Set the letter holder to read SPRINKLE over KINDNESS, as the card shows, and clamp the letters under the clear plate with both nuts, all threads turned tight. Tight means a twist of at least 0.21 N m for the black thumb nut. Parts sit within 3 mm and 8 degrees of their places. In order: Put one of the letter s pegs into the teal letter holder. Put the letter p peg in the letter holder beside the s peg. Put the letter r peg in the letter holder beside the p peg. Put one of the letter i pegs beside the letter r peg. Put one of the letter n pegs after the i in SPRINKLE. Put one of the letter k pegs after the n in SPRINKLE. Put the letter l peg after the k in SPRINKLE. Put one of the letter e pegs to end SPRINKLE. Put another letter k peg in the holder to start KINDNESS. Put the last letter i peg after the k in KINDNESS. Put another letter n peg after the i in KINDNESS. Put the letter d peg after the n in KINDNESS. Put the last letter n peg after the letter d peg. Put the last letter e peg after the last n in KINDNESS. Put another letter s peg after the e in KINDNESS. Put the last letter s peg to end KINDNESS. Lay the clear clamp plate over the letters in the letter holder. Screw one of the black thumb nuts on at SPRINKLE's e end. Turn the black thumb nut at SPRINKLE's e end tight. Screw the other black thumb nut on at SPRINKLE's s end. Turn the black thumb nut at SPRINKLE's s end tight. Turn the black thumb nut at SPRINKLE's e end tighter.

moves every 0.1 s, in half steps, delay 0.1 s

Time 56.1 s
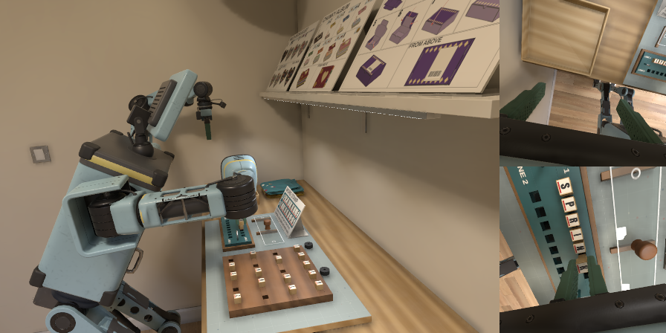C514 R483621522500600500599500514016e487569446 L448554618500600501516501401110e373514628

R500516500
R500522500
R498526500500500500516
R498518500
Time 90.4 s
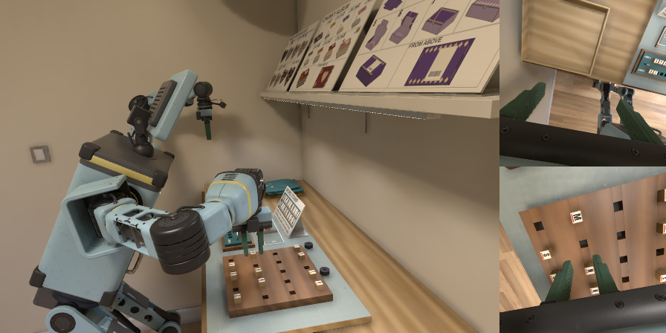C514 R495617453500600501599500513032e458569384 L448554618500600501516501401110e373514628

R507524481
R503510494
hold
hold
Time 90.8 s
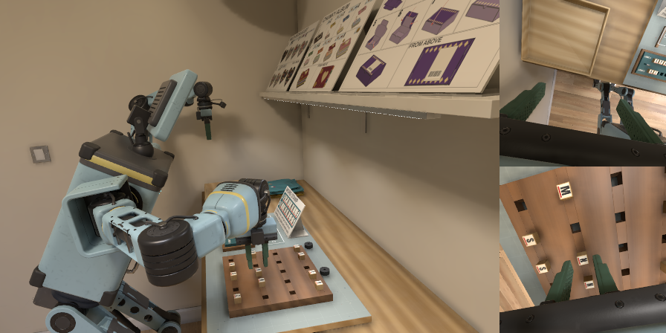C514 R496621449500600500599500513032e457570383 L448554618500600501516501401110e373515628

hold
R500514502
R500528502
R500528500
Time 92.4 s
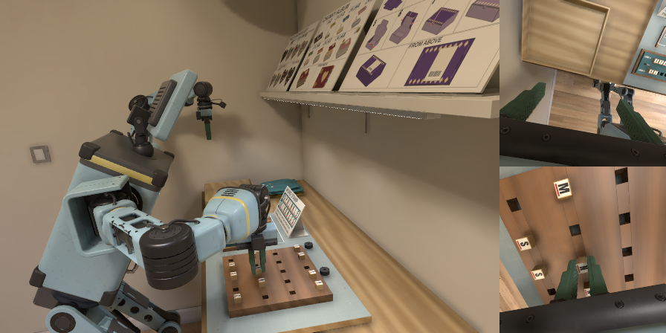C514 R496623449500600500599500514016e457571383 L448554618500600501516501401110e373515628

R498442510
R491442531e521470520
R483454556
R475470581
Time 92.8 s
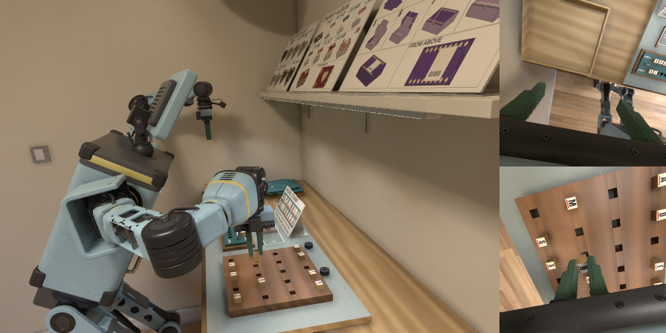C514 R494611455500600500599500514016e461566387 L448554618500600501516501401110e373514628

R471486595
R470496598e552482567
R470500598e551482575
R470498598500498500500e548482581
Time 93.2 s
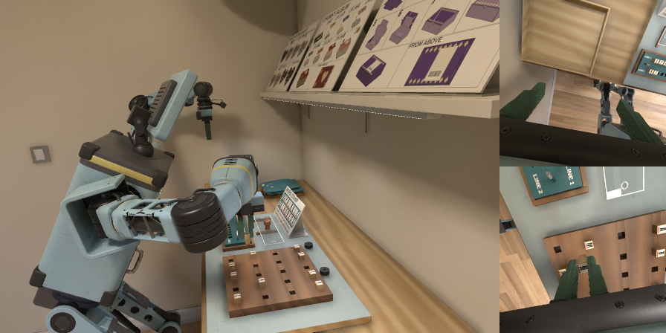C514 R489609474500600500599500514016e470563398 L448554618500600501516501401110e373515628

R468500598
R468500598
R470500598
R470500598
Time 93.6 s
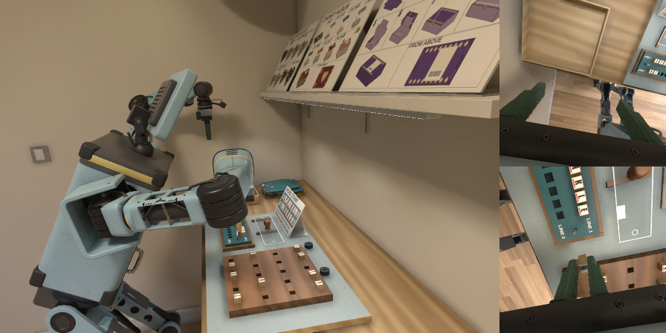C514 R481609499500600499599500514016e482560423 L448554618500600501516501401110e373514628

R470500598502498500500e519486596
R470500598
R470500598
R468504596
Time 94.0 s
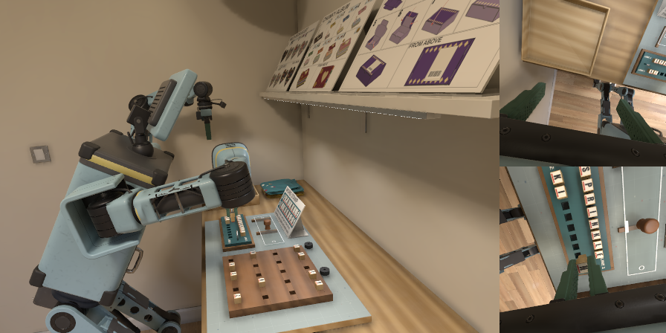C514 R475609518500600500599500515016e485558439 L448554618500600501516501401110e373514628

R472512587
R479526568e495508570
R487540542e495512542
R495550517
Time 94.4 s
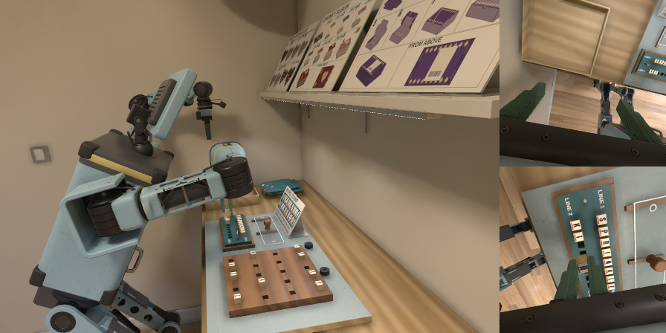C514 R470615536500600500599500515016e484559461 L448554618500600501516501401110e373514629

R500544502
hold
R500504500
hold
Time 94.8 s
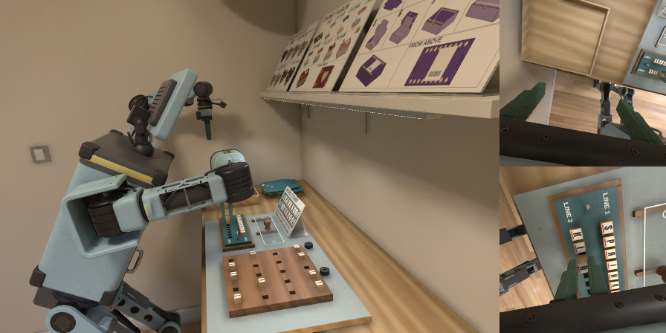C514 R470620536500600500599500515016e485563461 L448554618500600501516501401110e373514628

hold
R500504500500504500500
R500508502500506500500
R498510502
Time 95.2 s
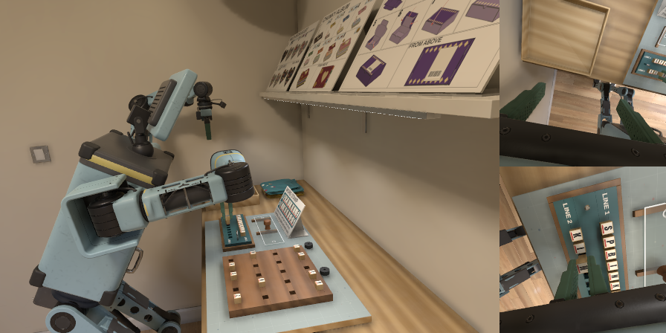C514 R470621537500600500599500513016e485563461 L448554618500600501516501401110e373514628

R498510500
R500514500
R500518500
R500518500
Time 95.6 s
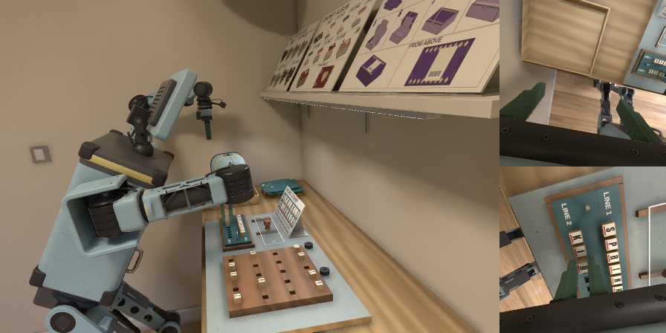C514 R470624537500600500599500513016e485564462 L448554618500600501516501401110e373514628

R500516500500500500516
R500510500
R500504500
hold
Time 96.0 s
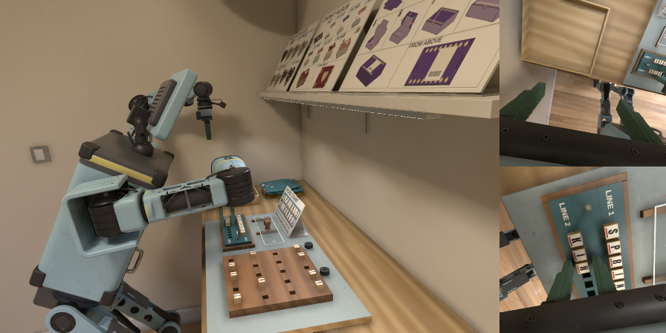C514 R470627537500600500599500513032e485566462 L448554618500600501516501401110e373514628

R500498500
R500488500
R500474500
R500460500
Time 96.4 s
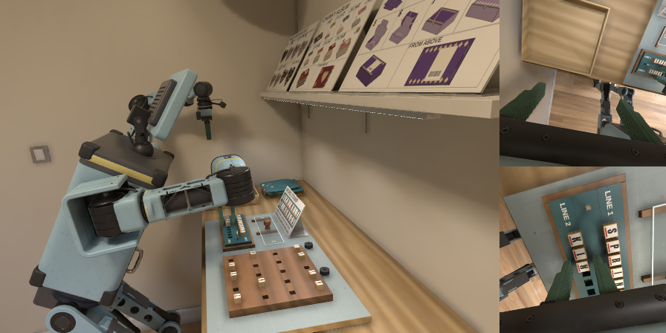C514 R470625537500600500599500513032e485566462 L448554618500600501516501401110e373514628

R503452496
R518458479
R537472459e505482454
R554486440e507490434
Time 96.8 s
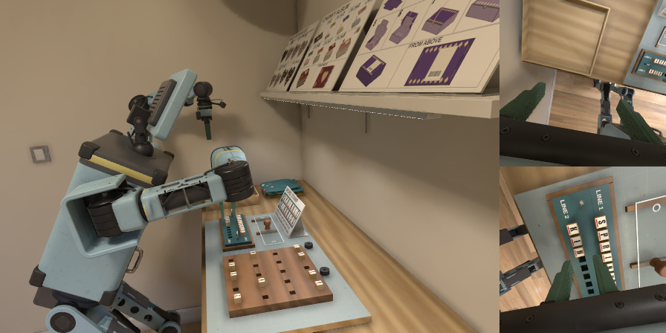C514 R472616533500600500599500513032e485562459 L448554619500600501516501401110e373514628

R565494425e503498419
R570498418
R570498416
R570500418
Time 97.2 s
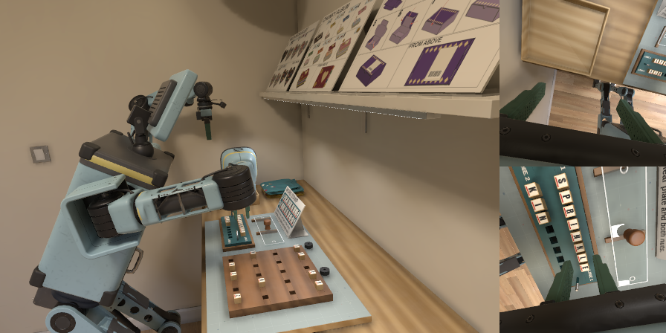C514 R488614514500600501599500513032e485561438 L448554618500600501516501401110e373515628

R570502418
R570500418e486504433
R570500418e484498439
R570500418
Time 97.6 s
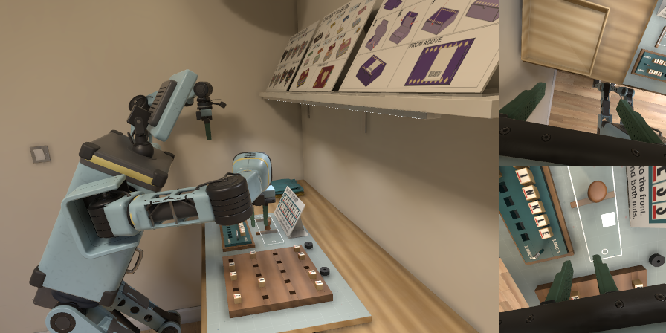C514 R504614496500600501599500513032e482563422 L448554618500600501516501401110e373515628

R570500418
R570504418
R570506420
R567512422
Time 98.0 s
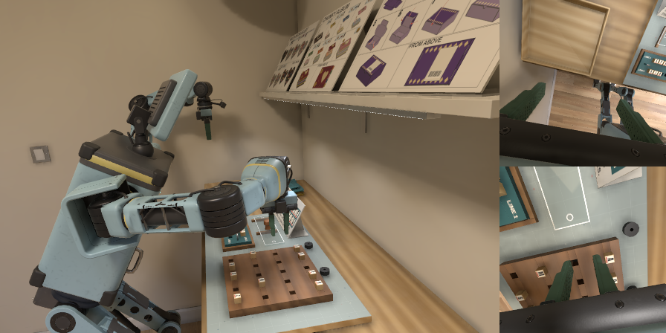C514 R519615478499600501599501513032e479565413 L448554618500600501516501401110e373514628

R562520427e491508478
R545526448498500498500
R525528474
R509518491
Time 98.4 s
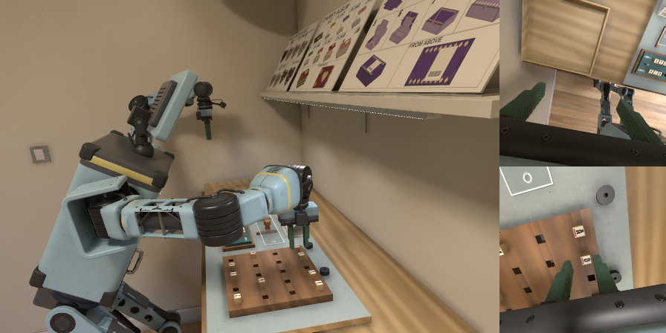C514 R529620466500600500599500513032e478568409 L448554618500600501516501401110e373515628

hold
R500500500
hold
R500502500
R500514500500498500500
R500526500
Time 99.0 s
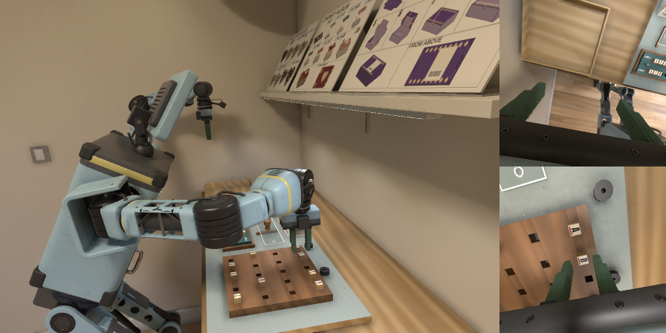C514 R529621466500600500599500513032e478569409 L448554618500600501516501401110e373515628

R500526500
R500520500
hold
R500504500
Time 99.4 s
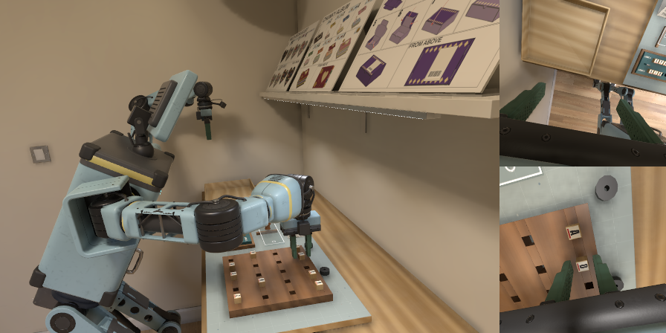C514 R529626466500600500599500514032e478571409 L448554618500600501516501401110e373515628

R500500500500500500468
hold
hold
hold
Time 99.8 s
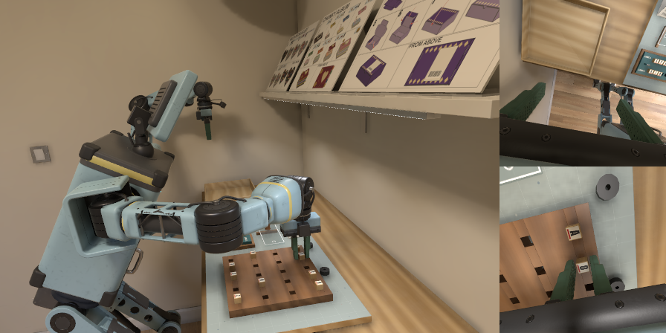C514 R529627466500600500599500514016e478571409 L448554618500600501516501401110e373515628

R500498500
R500488500
R500476500
R500460500
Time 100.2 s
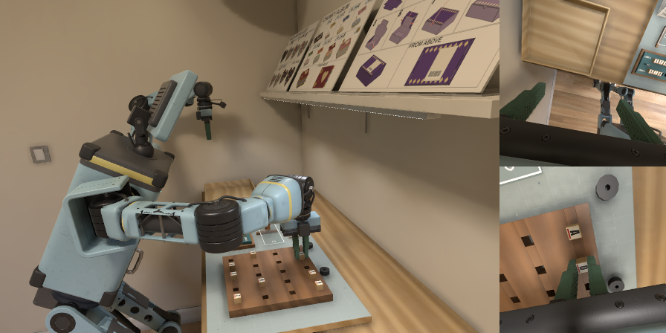C514 R529625466500600500599500514016e478570409 L448554618500600501516501401110e373515628

R497448504e499470504
R487442516
R473448530
R454464549
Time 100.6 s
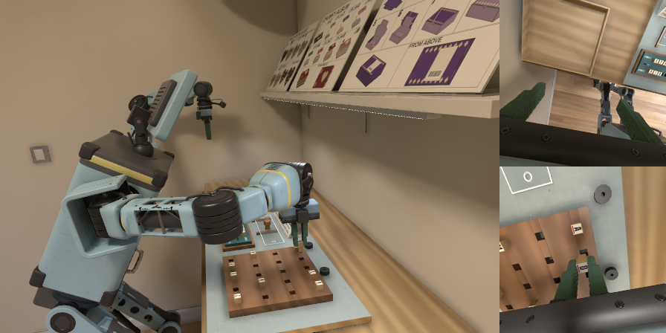C514 R528615467500600500599500514016e478565410 L448554618500600501516501401110e373514628

R441478565
R433490574
R431496574e509488530
R434500572e512488536
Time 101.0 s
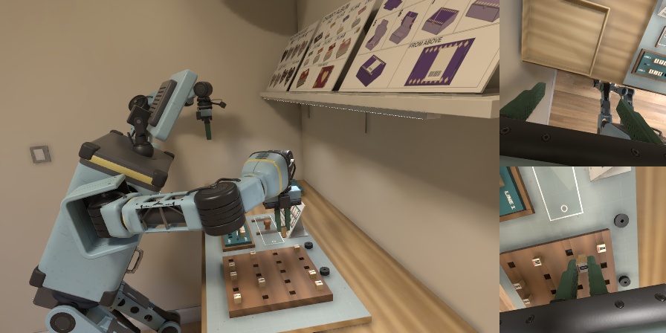C514 R516609481501600500599499514016e479563414 L448554618500600501516501401110e373515628

R434500572502498502500e514492541
R433498574e514492549
R433500574e513488555
R432502572e513494557
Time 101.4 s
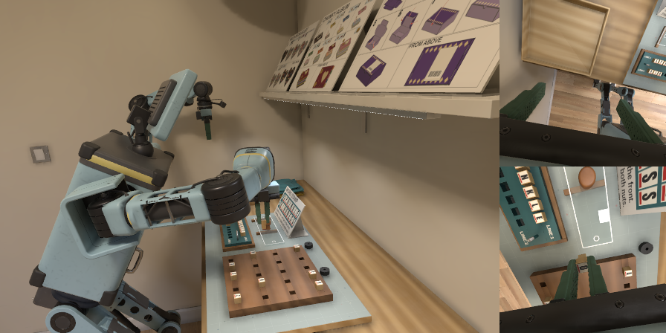C514 R501609497500600500599500515016e482560423 L448554618500600501516501401110e373514628

R431500574500498500500e512494565
R433500574e510492566
R434500572e505488570
R434502572
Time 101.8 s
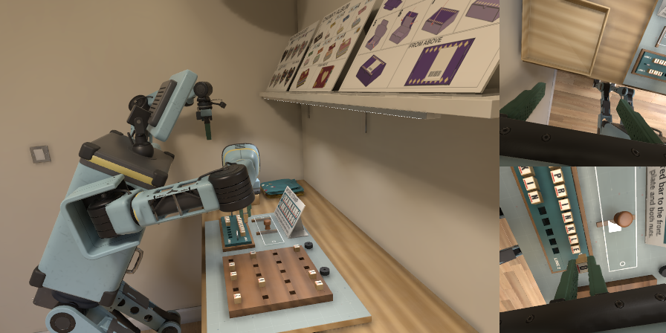C514 R486609513500600500599500515016e485558437 L448554618500600501516501401110e373514628

R436506571
R448514558
R461532540
R480546521
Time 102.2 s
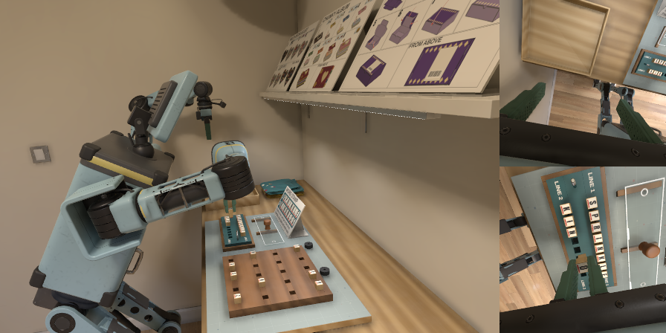C514 R472612529500600500599500515016e485558455 L448554618500600501516501401110e373515628

R495552507
R500534500
hold
R500500500
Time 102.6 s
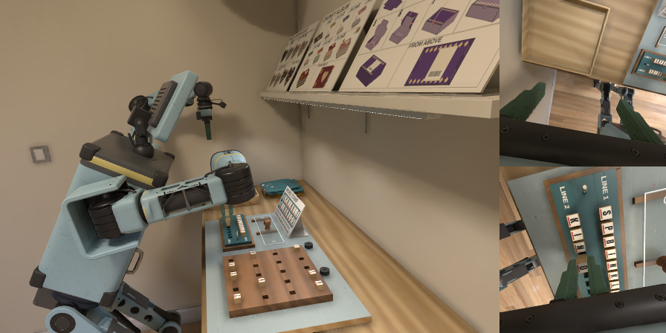C514 R470620531500600500599500515016e485563456 L448554618500600501516501401110e373515628

hold
hold
R500504498500504500500
R500506498500506500500
R500508500
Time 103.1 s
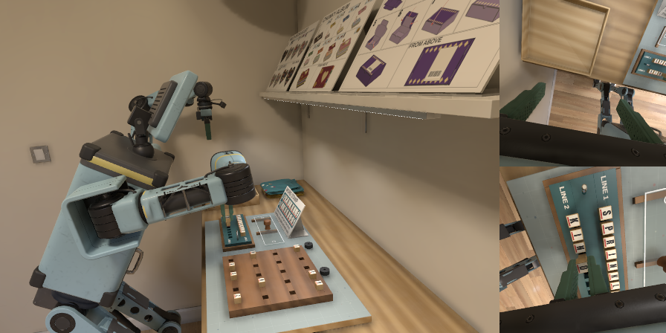C514 R470621531500600500599500513016e485563456 L448554618500600501516501401110e373515628

R500510500
R500516500
R500518500
R500520500e500502502
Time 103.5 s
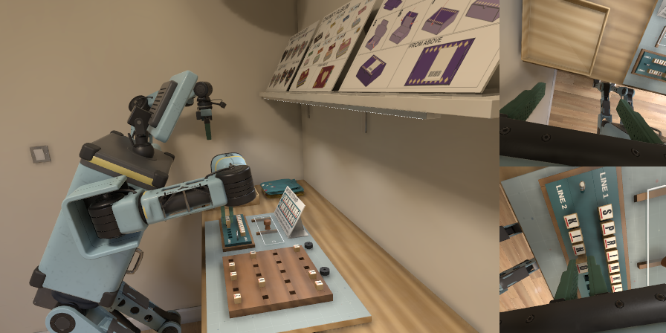C514 R471624531500600500599500513016e486565456 L448554618500600501516501401110e373515628

R500518500500500500516e500502500
R500510500
hold
hold
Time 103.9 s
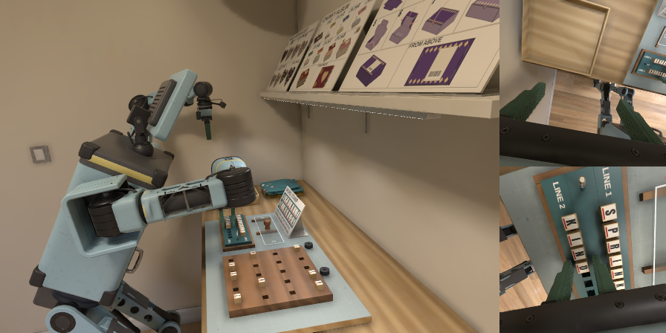C514 R471627531500600500599500513032e486565456 L448554618500600501516501401110e373514628

R498498500
R500488500
R500474500
R500460500
R501452496
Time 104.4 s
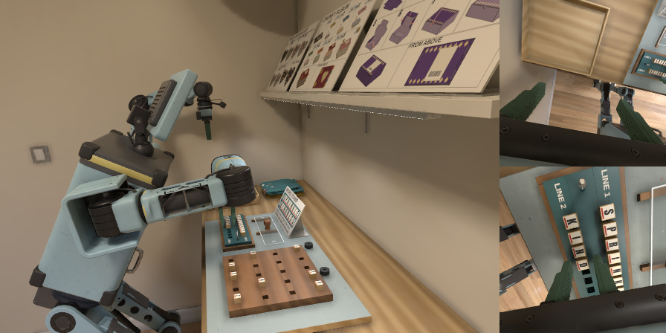C514 R470623531500600500599500513032e485563456 L448554618500600501516501401110e373514628

R508458477
R516472452
R522486427e500490423
R527494409
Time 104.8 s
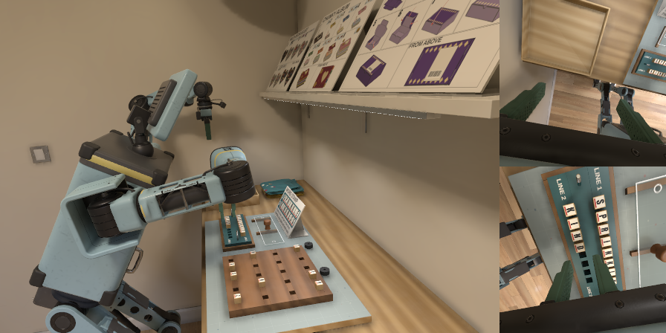C514 R473615524500600500599500513032e485559445 L448554618500600501516501401110e373515628

R528498403
R530498402
R530500402e477506401
R530500402e470502400
